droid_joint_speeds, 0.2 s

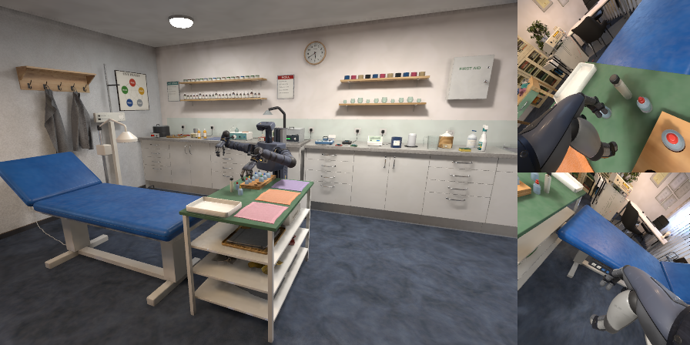R joints 108 74 -73 125 91 -86 37, 437 -274 173, 0 -1 -100, 97 26 0, 57, tips 15 11 124, 24 83 125, 6 83 125, -10 40 66, -21 39 60. L joints 86 56 -64 76 72 -76 16, 654 395 102, -1 0 -100, -100 4 1, 55, tips 15 -12 124, 24 -82 126, 7 -82 125, -10 -40 66, -21 -39 60. Torso joints 452. Base. Camera 1876 1905 625, -64 -73 -24, -75 67 -1

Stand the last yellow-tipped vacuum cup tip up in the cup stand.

[0.00, 0.00, 0.00, 0.00, 0.00, 0.00, 0.00, 0.41, 0.000, 0.000, 0.000, 0.000, 0.000, 0.000, 0.000, 0.000, 0.000, 0.000, 0.000, 0.000, 0.000, 0.000, 0.000, 0.11, -0.50, -0.03, -0.91, -0.22, 0.10, -0.17, 0.43, 0.000, 0.000, 0.000, 0.000, 0.000, 0.000, 0.000, 0.000, 0.000, 0.000, 0.000, 0.000, 0.000, 0.000, 0.000, 0.000, 0.000, 0.000, 0.00]
